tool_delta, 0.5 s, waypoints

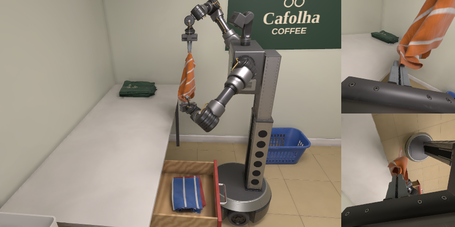R 122 395 1747, -1 100 -7, 99 0 -15, 3. L 61 728 1553, -31 16 94, 95 1 31, 2. Base. Camera 1723, -2 46 89, 100 4 0

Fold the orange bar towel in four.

R533496548500490501497 L553496450486467505498 B500500500
